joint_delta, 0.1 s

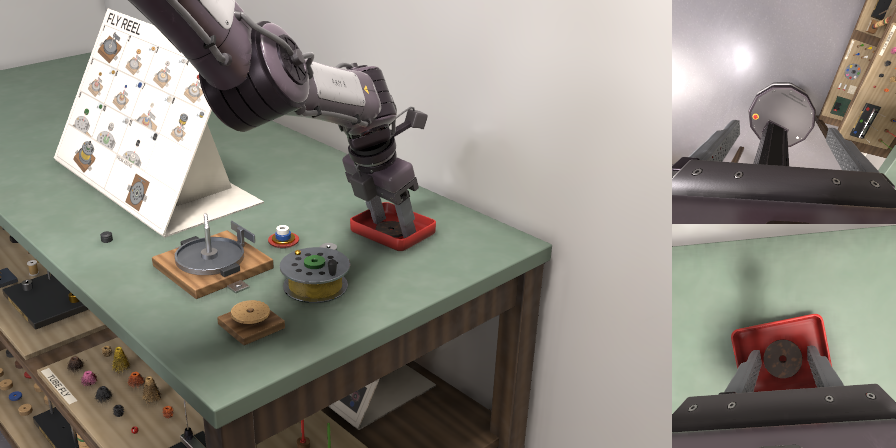R joints 3 35 34 46 -26 -51 -119, 338 -705 19, 7 -30 -95, -97 -25 0, 58. L joints -27 16 -24 135 12 -104 42, 272 141 191, 0 0 -100, 42 -91 0, 110. Torso joints 931. Base. Camera -707 -124 623, 81 -37 -45, -43 -90 -2

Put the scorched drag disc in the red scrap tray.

R472492534569456455524500 L498500501501500501499500
